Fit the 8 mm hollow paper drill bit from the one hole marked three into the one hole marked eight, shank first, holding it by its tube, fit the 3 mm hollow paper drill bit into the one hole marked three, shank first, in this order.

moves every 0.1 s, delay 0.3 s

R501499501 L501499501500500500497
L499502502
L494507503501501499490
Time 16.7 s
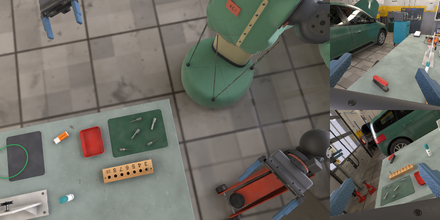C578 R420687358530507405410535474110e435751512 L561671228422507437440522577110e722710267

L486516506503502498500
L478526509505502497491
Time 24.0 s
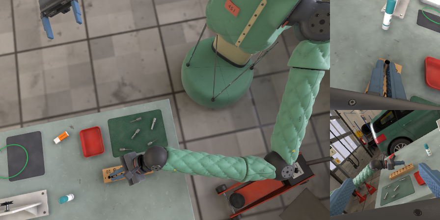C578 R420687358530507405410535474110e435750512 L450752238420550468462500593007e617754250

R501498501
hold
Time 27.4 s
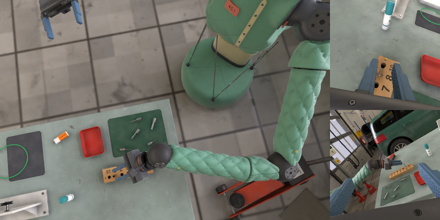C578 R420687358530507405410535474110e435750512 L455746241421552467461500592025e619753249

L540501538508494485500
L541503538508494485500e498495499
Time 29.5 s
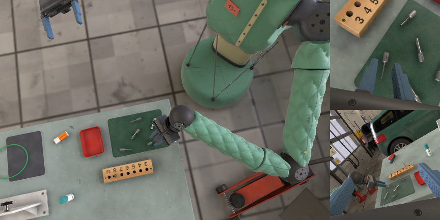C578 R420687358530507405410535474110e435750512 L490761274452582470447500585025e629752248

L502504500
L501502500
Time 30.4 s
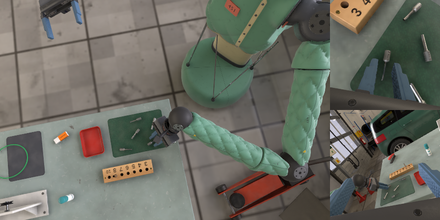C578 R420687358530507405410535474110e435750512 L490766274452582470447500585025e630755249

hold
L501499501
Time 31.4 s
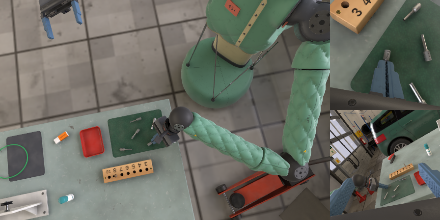C578 R420687358530507405410535474110e435750512 L490766274451582470447499585002e631755249

L501475494513488501500
L501475493514487501500e487502502
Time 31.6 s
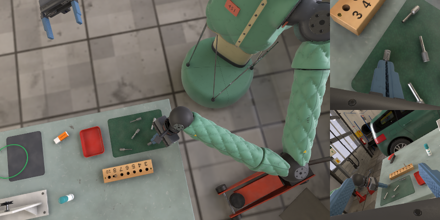C578 R420687358530507405410535474110e435750512 L490763274451582470447499585002e630754249

L500476494514488501500
L500481494514488502500
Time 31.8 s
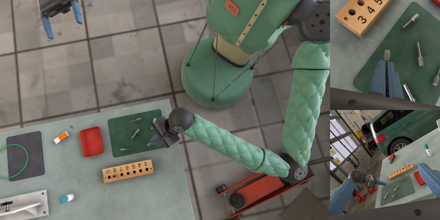C578 R420687358530507405410535474110e435750512 L490758273452584474441492580002e629753249

L501486493514487502500
L501491492514487501500
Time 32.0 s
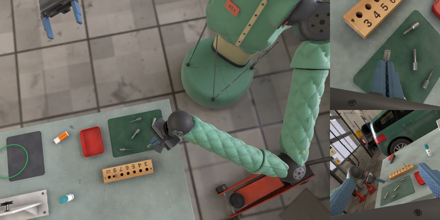C578 R420687358530507405410535474110e435750512 L490753271454586478434483573002e627753249

L500495492514487501500
L500497493513488502500
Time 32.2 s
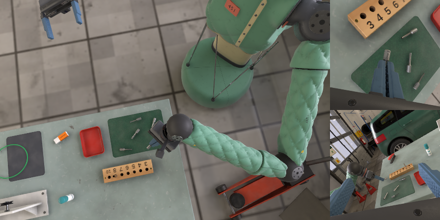C578 R420687358530507405410535474110e435750512 L489750270455588483428475565002e625754249

L500499493514487502500
L500499493514487501500
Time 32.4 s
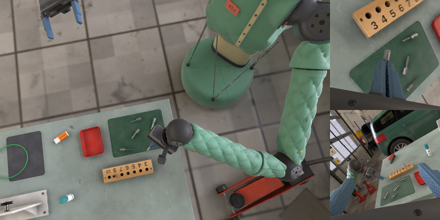C578 R420687358530507405410535474110e435750512 L489748268456589488422468554002e624755250

L500499492514487501500
L500499493514488502500
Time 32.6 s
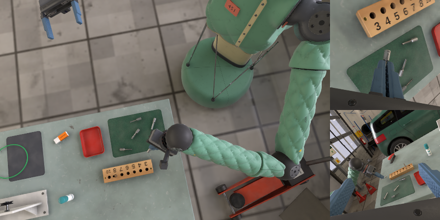C578 R420687358530507405410535474110e435750512 L489748267455589493418462544002e624757251

L500499493514488502500
L500499492514487502500
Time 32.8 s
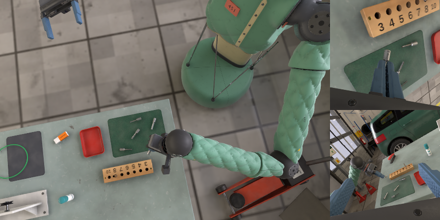C578 R420687358530507405410535474110e435750512 L489749265455589499415458531002e623759252

L499498492514487501500
L499499492514487501500
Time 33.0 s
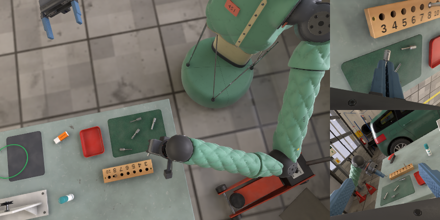C578 R420687358530507405410535474110e435750512 L488749264454589504413454519002e623761253

L499499493514488502500e494514509
L499499492513488502500
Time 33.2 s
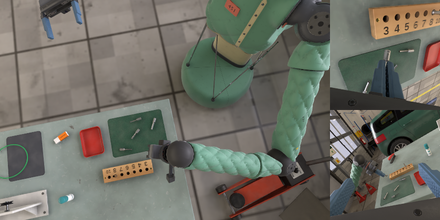C578 R420687358530507405410535474110e435750512 L488749262452588508412452505002e623763254

L500499492514487502500
L499498493514487502500
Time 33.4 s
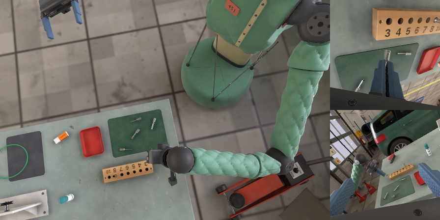C578 R420687358530507405410535474110e435750512 L488749260451586513413452492002e623765255

L499498492514487501500
L499498492514488501500
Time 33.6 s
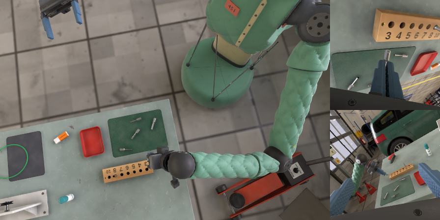C578 R420687358530507405410535474110e435750512 L487749259448584517415452479002e622768257

L499498492514488502500
L499498492514487502500
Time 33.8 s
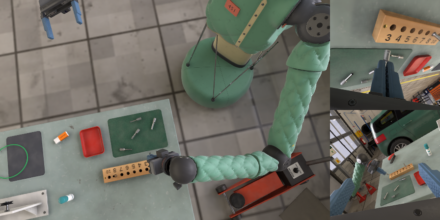C578 R420687358530507405410535474110e435750512 L487749257446581521418454466002e622771259

L499498492514487502500
L499498491514488502500
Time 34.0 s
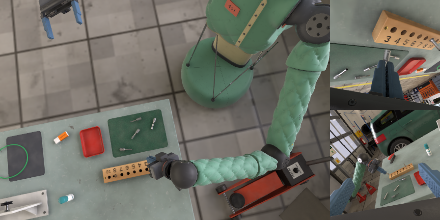C578 R420687358530507405410535474110e435750512 L486748255443579524422457454002e622773260

L499498491514488501500
L499499492514487501500
